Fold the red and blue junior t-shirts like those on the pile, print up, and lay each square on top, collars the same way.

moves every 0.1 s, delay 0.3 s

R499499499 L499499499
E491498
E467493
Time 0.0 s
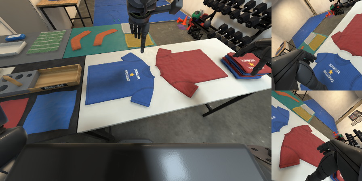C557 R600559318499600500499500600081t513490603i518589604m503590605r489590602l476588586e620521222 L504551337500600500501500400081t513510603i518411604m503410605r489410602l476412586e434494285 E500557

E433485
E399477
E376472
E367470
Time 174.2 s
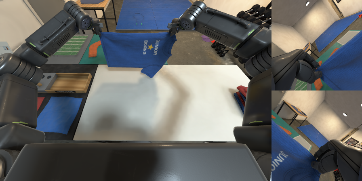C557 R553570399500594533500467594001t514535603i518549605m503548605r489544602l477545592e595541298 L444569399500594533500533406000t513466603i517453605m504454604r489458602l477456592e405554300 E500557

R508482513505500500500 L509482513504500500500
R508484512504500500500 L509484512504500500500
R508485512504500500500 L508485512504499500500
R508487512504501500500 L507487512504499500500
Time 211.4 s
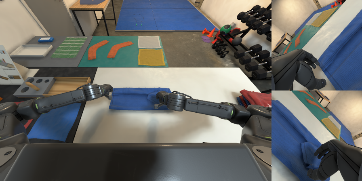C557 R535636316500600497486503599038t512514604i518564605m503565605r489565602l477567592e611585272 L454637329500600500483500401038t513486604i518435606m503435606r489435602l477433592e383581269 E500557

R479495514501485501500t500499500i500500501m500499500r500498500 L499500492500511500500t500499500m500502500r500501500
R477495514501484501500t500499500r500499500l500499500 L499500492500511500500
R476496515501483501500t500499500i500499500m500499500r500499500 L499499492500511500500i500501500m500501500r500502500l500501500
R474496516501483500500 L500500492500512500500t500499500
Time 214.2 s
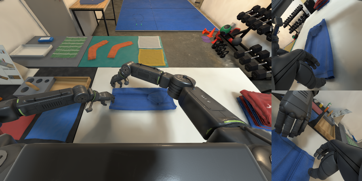C557 R462640347500600499400500506032t513517604i517561605m503562605r489563602l476565592e545584306 L454643314500600500410500456033t513484605i518438606m503438605r489437602l477436592e378570264 E500557

R490509500501497500500 L502506498
R491510499 L502506498500502500500
R493510499 L501506498
R494509499500499500500 L501506498
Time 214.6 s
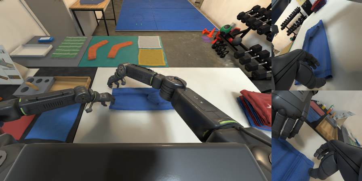C557 R457643348500600500400500501032t513517604i517561605m503562605r489563602l476565592e537584304 L454645314500600500408500460033t513484605i518438606m503438605r489437602l477436592e378571265 E500557

R496508499 L501506498500501500500
R497507499 L502505498
R498506499 L502504499
L501502499
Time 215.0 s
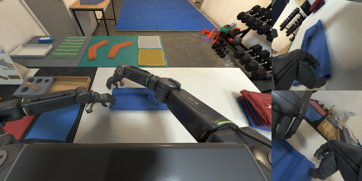C557 R455646348500600500400500500032t513517604i517561605m503562605r489563602l476565592e531585302 L454647313500600500408500461033t513484605i518438606m503438605r489437602l477436592e379571265 E500557

L501501499
hold
hold
hold
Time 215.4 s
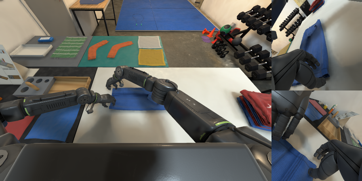C557 R454648348500600500400500499032t513517604i517561605m503562605r489563602l476565592e529585302 L454648313500600500408500462033t513484605i518438606m503438605r489437602l477436592e379572265 E500557

hold
hold
R502499498 L502499499
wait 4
R502501498 L502501499
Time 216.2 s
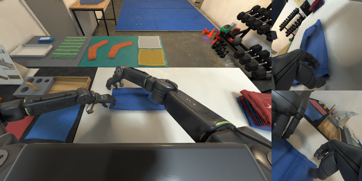C557 R454648348500600500400500499032t513517604i517561605m503562605r489563602l476565592e530585302 L454648313500600500408500462033t513484605i518438606m503438605r489437602l477436592e379572266 E500557

R502502498500500499500 L502503500
R503505498500500498500 L502505500
R502506498 L502507500500500499500
R503508498500500497500 L502508500
R503509498500500497500 L503509501501500499500
R503509498500500497500 L503509501501500499500
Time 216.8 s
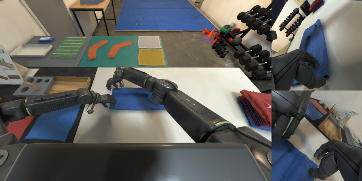C557 R454649348501600500400501499032t513517604i517561605m503562605r489563602l476565592e529586301 L455649314500600500408500462033t513484605i518438606m503438605r489437602l477436592e379573266 E500557

R502508498500500497500 L503509501
R502507498 L502508500501500499500
R502505498501500498500 L502506500501500499500
hold
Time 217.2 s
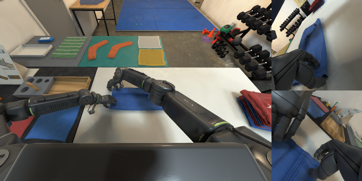C557 R455653348505600500400505499032t513517604i517561605m503562605r489563602l476565592e525586300 L455652314502600501408502462033t513484605i518438606m503438605r489437602l477436592e380575267 E500557

hold
R502502499
hold
Rt500499501 Lm500498500
